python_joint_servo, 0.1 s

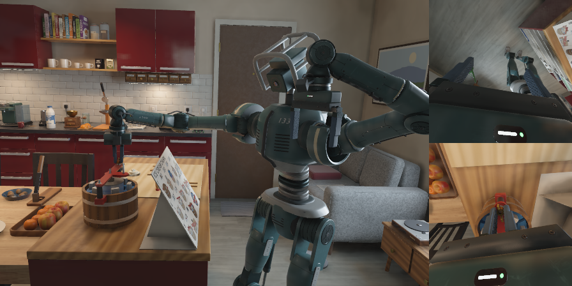R joints 83 50 -65 53 -106 102 114, 557 -479 208, 0 -1 -100, -91 41 -1, 15. L joints 155 67 -117 108 -56 115 -137, 323 339 424, 0 0 -100, 0 -100 0, 110. Torso joints 480. Base. Camera 987 838 564, -57 -80 -20, -82 58 3
right.servo_j([1.447, 0.878, -1.142, 0.918, -1.850, 1.779, 1.990])
right.gripper.move(0.015)
left.servo_j([2.712, 1.175, -2.041, 1.888, -0.975, 2.006, -2.394])
left.gripper.move(0.110)
torso.move(0.480)
base.move(0.000, 0.000, 0.000)

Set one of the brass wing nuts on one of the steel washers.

right.servo_j([1.455, 0.890, -1.140, 0.933, -1.848, 1.794, 1.994])
right.gripper.move(0.042)
